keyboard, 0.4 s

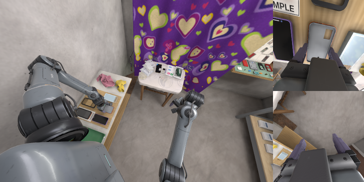R 285 625 181, 0 100 0, 61 0 -79, 94. L -309 882 281, 0 100 0, 30 0 95, 74. Base. Camera 910, 0 88 47, 100 0 0

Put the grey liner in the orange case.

L> d1 r1 z15
